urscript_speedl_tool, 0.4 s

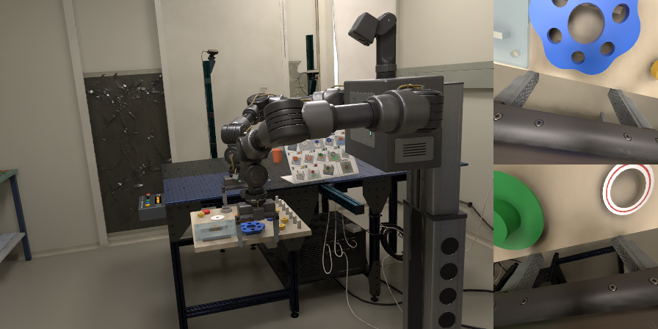R -61 478 1512, 0 100 2, -98 1 -17, 101. L 3 479 1148, 1 100 -2, 98 0 17, 102. Base. Camera 574, -1 20 98, 100 7 0

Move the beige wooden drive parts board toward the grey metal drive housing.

speedl(in_tool([0.000, 0.000, 0.000, 0.00, 0.00, 0.00]), a=5) # right
rq_move(20) # right
speedl(in_tool([0.000, 0.000, 0.000, 0.00, 0.00, 0.00]), a=5) # left
rq_move(20) # left
set_base([0.014, 0.000, 0.063])
